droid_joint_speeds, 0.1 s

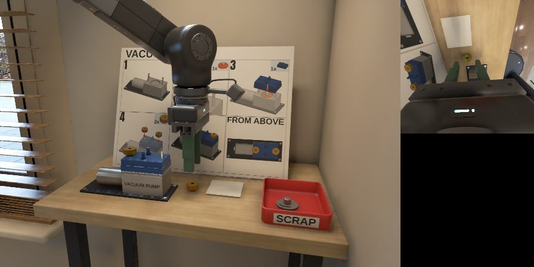R joints 6 50 72 0 58 48, 629 -128 63, 0 0 -100, -81 -59 0, 38. Torso joints 428. Camera 276 -573 273, 62 74 -26, 76 -64 0

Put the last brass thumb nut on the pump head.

[0.00, 0.00, 0.00, 0.00, 0.00, 0.00, 0.65, 0.000]
